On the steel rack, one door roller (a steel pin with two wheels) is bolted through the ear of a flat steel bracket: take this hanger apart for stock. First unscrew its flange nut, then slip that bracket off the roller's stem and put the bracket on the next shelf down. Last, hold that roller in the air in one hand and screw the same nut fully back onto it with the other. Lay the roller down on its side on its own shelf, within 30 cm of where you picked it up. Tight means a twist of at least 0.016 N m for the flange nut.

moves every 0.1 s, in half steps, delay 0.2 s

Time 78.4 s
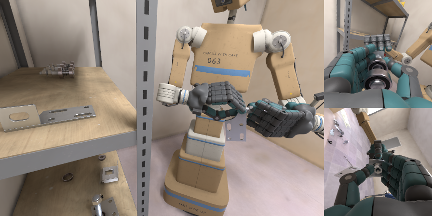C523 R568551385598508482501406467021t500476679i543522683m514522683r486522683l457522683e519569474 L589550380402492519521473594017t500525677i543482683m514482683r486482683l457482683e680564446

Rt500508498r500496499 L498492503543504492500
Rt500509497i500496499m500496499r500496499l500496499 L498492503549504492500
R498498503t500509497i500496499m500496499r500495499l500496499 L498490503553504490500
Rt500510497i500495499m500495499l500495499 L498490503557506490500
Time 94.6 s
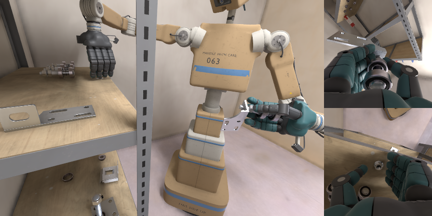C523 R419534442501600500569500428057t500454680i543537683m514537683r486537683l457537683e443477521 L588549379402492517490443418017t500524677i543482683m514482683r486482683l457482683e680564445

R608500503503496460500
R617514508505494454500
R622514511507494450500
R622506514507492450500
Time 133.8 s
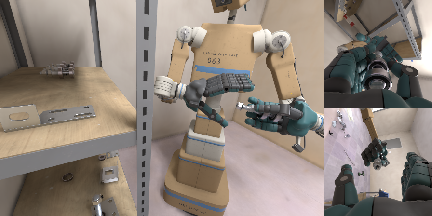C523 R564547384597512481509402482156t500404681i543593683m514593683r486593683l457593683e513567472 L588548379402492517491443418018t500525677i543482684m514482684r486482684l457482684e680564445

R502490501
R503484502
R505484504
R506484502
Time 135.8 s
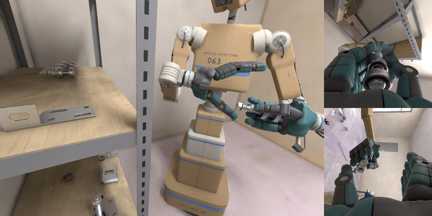C523 R569535383597513481513401498156t500404681i543593683m514593683r486593683l457593683e516565466 L588548379402492517491443418018t500525677i543482684m514482684r486482684l457482684e680564445

hold
hold
hold
R496498502
R494498501
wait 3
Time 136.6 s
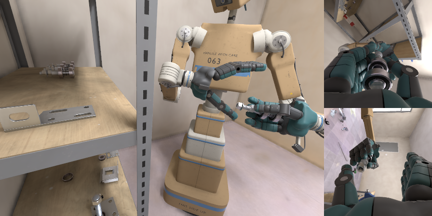C523 R569535383597513481512401498156t500404681i543593683m514593683r486593683l457593683e515565466 L588548379402492517491443418018t500525677i543482684m514482684r486482684l457482684e680564445

R502478491
R504464485
R506476505
R506494535
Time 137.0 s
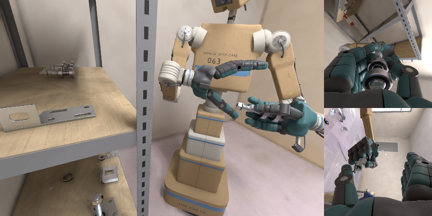C523 R569532381597513481512401498156t500404681i543593683m514593683r486593683l457593683e515564465 L588548379402492517491443418018t500525677i543482684m514482684r486482684l457482684e680564445

R508488549
R509472544
R510460527t500501500
R507452510
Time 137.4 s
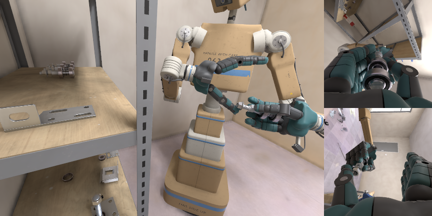C523 R571529387597513481513401498156t500403680i543593683m514593683r486593683l457593683e516565467 L588548379402491517491443418018t500525677i543482684m514482684r486482684l457482684e680564445

R503452492
R500458477
R496472465
R492486457 Lm500506498r500506498
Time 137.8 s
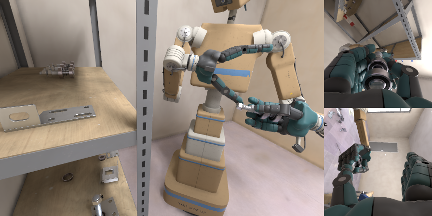C523 R573520387597513481513401497156t500404680i543593683m514593683r486593683l457593683e516564463 L588549379402492517491443418018t500525677i543482684m514482684r486482684l457482684e680564445

R490506457 Lt500488497i500508497m500507498r500507498l500508497
R489522464 Lt500490498m500506498r500506498
R491538478 Lt500488497m500507498r500507498
R492544494t500498499 Lt500489497
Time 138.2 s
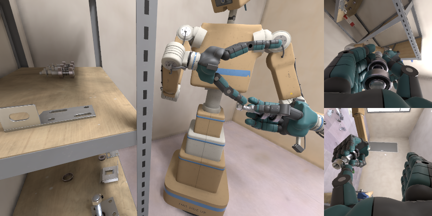C523 R571519378597513481513401497156t500405681i543593683m514593683r486593683l457593683e513559456 L588549379402492517490443418017t500525677i543482684m514482684r486482684l457482684e680564445

R496542512 Lt500491497i500507497m500506498r500506498l500507497
R498536529
R503522542t500499500
R507506550
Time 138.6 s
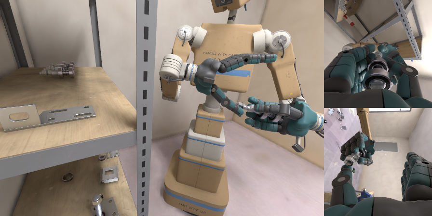C523 R570529377597513481512401498156t500404680i543593683m514593683r486593683l457593683e514561459 L588548379402492517490443418017t500525677i543482684m514482684r486482684l457482684e680564445

R510488547t500501500
R510472540t500502501
R510460527
R508452513
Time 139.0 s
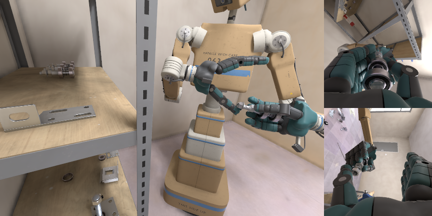C523 R572530387597513480513401498156t500402680i543593683m514593683r486593683l457593683e517566466 L588548379402491517491443418017t500526677i543482684m514482684r486482684l457482684e680564445

R505450494t500502501
R500456477
R495472464
R492488454 Lt500489497i500508497m500506498l500508497
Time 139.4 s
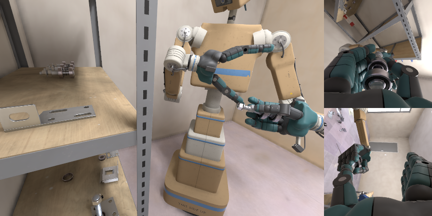C523 R573520387597513481513401497156t500403680i543593683m514593683r486593683l457593683e517564463 L588548379402491517491443418018t500526677i543482684m514482684r486482684l457483684e680564445

R489508454 Lt500487496m500507498r500507498
R488524463t500498499 Lt500485495i500509496m500508497r500508497l500509496
R488538479
R491546496t500496498
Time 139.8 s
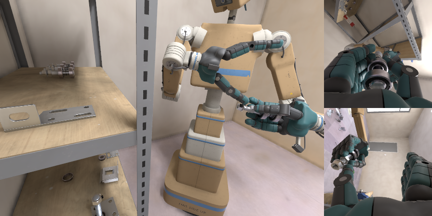C523 R572519377597513481512401497156t500407682i543593683m514593683r486593683l457593683e514559456 L588549379402492517490443418017t500525677i543482684m514482684r486482684l457483684e680564445

R495544514 Lt500490497i500507497m500506498r500506498l500507497
R499538524 Lt500492498i500507498r500505499l500507498
R500520520t500498499
R500504510
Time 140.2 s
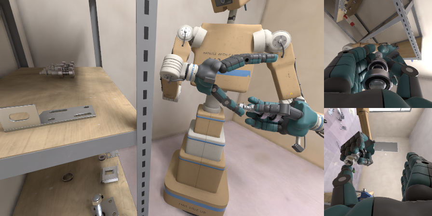C523 R570529377597513481512401498156t500404680i543593683m514593683r486593683l457593683e514561459 L588548379402492517490443418017t500525677i543482684m514482684r486482684l457482684e680564445

Rt500499500
Rt500500501
R498498506
R502500524
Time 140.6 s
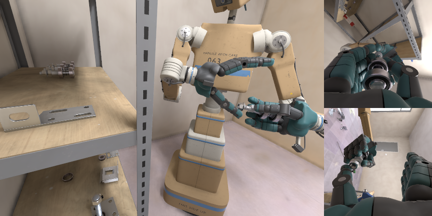C523 R571531379597513481512401498156t500402680i543593683m514593683r486593683l457593683e516563462 L588548379402492517490443418018t500526677i543482684m514482684r486482684l457482684e680564445

R506500542
R508488549t500502500
R510472543
R510458527
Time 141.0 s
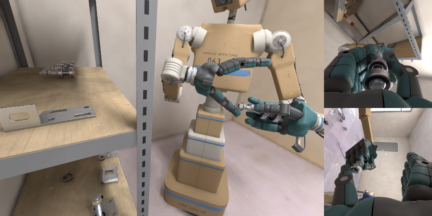C523 R572531384597513481513401497156t500402680i543593683m514593683r486593683l457593683e517565465 L588548379402491517490443418018t500526677i543482684m514482684r486482684l457482684e680564445

R509450512
R503450492
R500456477
R495472464
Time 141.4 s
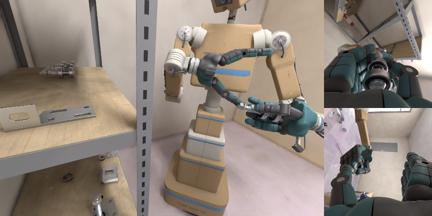C523 R574523388597513481513401497156t500404680i543593683m514593683r486593683l457593683e518565465 L588548379402491517491443418018t500526677i543482684m514482684r486482684l457482684e680564445

R492488457 Lt500489497r500506498
R490508457t500499500 Lt500487496i500509497m500507498r500507498l500508497
R489524462 Lt500485495i500509496m500508497r500508497l500509496
R490540477t500497499
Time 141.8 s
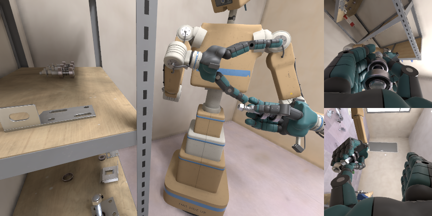C523 R573518380597513481513401497156t500406681i543593683m514593683r486593683l457593683e515560457 L588549379402492517491443418017t500526677i543483684m514482684r486482684l457483684e680564445

R492546494t500496499
R495544514 Lt500487496i500508497m500507498r500507498l500508497
R498538529 Lt500492498i500507498m500505499r500505499l500507498
R503524542
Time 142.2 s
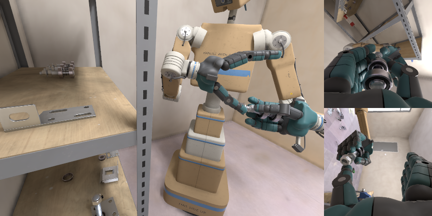C523 R571527376597513481512401498156t500404680i543593683m514593683r486593683l457593683e515560457 L588548379402492517490443418017t500525677i543483684m514483684r486483684l457483684e680564445

R507506548 Lm500506498r500505498
R510488547
R509472542
R508458529t500502500
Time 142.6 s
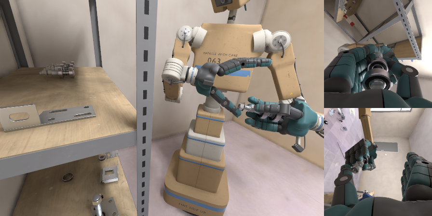C523 R572531384597513481513401498156t500402680i543593683m514593683r486593683l457593683e518565465 L588548379402491517490443418018t500526677i543482684m514482684r486482684l457482684e680564445

R506452512t500502501
R503452492
R501458476
R496470465
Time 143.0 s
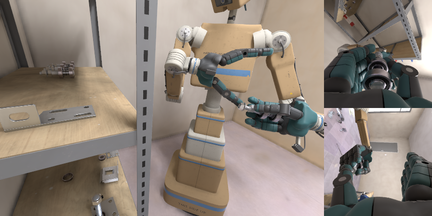C523 R574523388597513481513401497156t500403680i543593683m514593683r486593683l457593683e519565465 L588548379402491517491443418018t500526677i543482684m514482684r486482684l457482684e680564445

R492486457t500501500 Lt500490497r500506498
R490506457 Lt500488497i500508497m500507498r500507498l500508497
R489524464 Lt500487496m500508497
R491536478 Lt500485495i500510496r500508497l500510496
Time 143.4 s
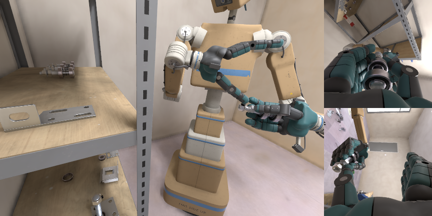C523 R573518379597513481513401497156t500405681i543593683m514593683r486593683l457593683e515560457 L588549379402492517491443418018t500526677i543482684m514482684r486482684l457482684e680564445

R493544492t500499499 Lm500509497
R496544512
R498540526 Lt500490497i500507497m500506498r500506498l500507497
R498536526t500499500 Lt500492498r500505498
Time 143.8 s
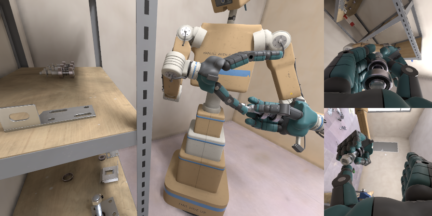C523 R572527375597513481512401498156t500404680i543593683m514593683r486593683l457593683e515560457 L588548379402492517490443418017t500525677i543483684m514482684r486483684l457483684e680564445

R496532515
R497518508 Lm500506498
hold
hold
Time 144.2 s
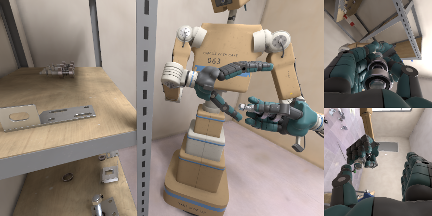C523 R572535379597513481512401498156t500403680i543593683m514593683r486593683l457593683e518564463 L588548379402492517491443418017t500526677i543482684m514482684r486482684l457482684e680564445

hold
R499482502
R500472503
R503482520
R506496539
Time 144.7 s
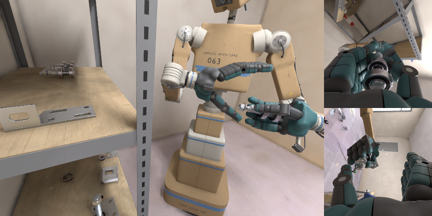C523 R572534379597513481512401497156t500403680i543593683m514593683r486593683l457593683e518564463 L588548379402492517491443418017t500526677i543482684m514482684r486482684l457482684e680564445

R508488549
R509472544
R508460529
R507452510
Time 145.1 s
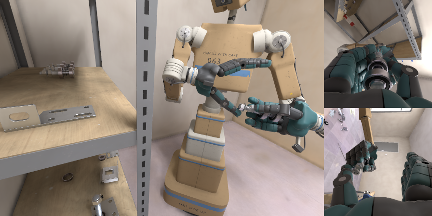C523 R573531385597513481513401497156t500403680i543593683m514593683r486593683l457593683e520566466 L588548379402491517490443418017t500526677i543482684m514482684r486482684l457482684e680564445

R503450492
R500458477
R495472464
R492486457t500501500 Lt500490497
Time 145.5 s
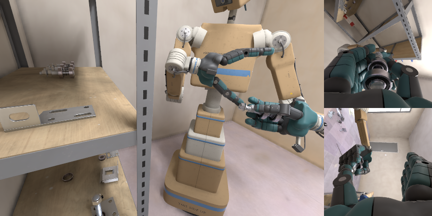C523 R575522388597513481513401497156t500403680i543593683m514593683r486593683l457593683e519564463 L588548379402491517491443418017t500526677i543482684m514482684r486482684l457482684e680564445

R491506456 Lt500488496i500508497m500507498r500506498l500508497
R489524462 Lt500486496i500509497r500507498l500509497
R490540477t500498499 Lt500485495m500508497r500508497
R492546494t500497499
